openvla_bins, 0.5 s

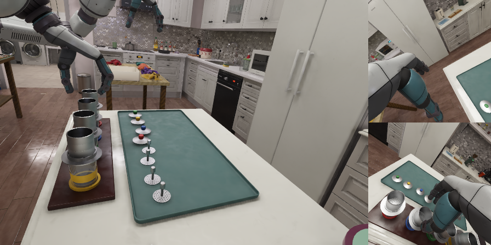R -295 -107 598, -11 91 39, 93 -4 36, 68, tips 21 13 153, 30 104 155, 5 98 153. L -179 -437 893, -11 91 39, -92 6 -39, 119, tips 22 14 152, 30 -130 154, 6 -130 154. Camera 353, 11 -91 -39

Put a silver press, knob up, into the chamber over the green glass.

128 128 128 128 128 128 183 128 111 126 123 144 126 130 101 86 128 128 128 128 128 128 255 128 128 128 128 128 128 128 128 128
